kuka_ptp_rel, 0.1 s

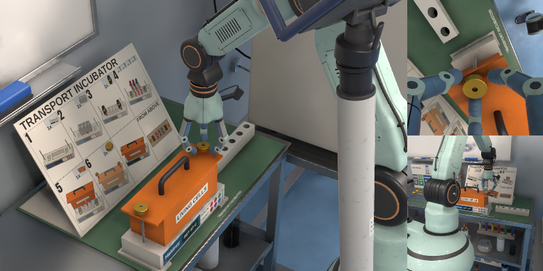R joints -1 15 111 0 45 -129, 426 11 943, 0 0 -100, -66 76 0, 36, tips 0 -26 147, 22 13 147, -23 13 147. Torso joints 243. Base. Camera -389 910 1884, 54 -59 -60, -74 -67 0

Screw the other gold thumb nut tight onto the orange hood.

PTP_REL {A1 0.05, A2 -0.11, A3 0.21, A4 0.09, A5 -0.39, A6 -11.88}
GRIP(33.6)
SET_thumb({thumb_x 0.0, thumb_y 3.0, thumb_z 0.0})
SET_index({index_x -3.1, index_y -1.8, index_z -0.1})
SET_middle({middle_x 2.9, middle_y -0.8, middle_z 0.0})
